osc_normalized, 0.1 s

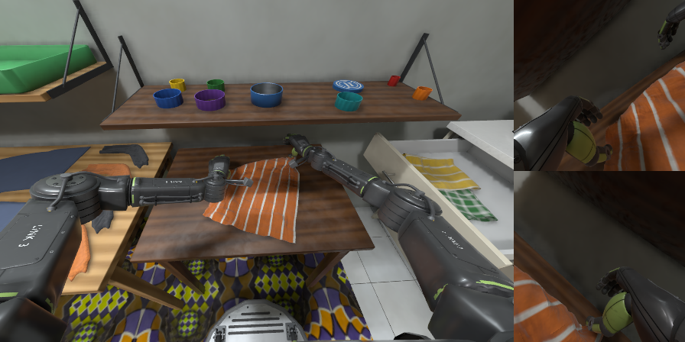R 754 -174 825, 59 21 -78, 74 27 62, 50, tips 15 14 125, 21 79 125, 4 79 125, -12 80 121, -28 82 109. L 614 105 823, 50 2 -87, -86 -4 -50, 50, tips 15 -14 124, 21 -79 125, 4 -79 125, -13 -80 122, -28 -82 109. Base. Head -2 45. Camera 105 -3 1333, 70 -2 -71, -3 -100 0

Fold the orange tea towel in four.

[0.004, -0.004, 0.030, 0.001, 0.005, -0.007, -0.06, 0.000, 0.000, 0.000, 0.000, 0.000, 0.000, 0.000, 0.000, 0.000, 0.000, 0.000, 0.000, 0.000, 0.000, 0.000, 0.001, 0.009, 0.030, 0.000, 0.007, -0.005, -0.04, 0.000, 0.000, 0.000, 0.000, 0.000, 0.000, 0.000, 0.000, 0.000, 0.000, 0.000, 0.000, 0.000, 0.000, 0.000, 0.000, 0.000, 0.000, 0.000, 0.000]
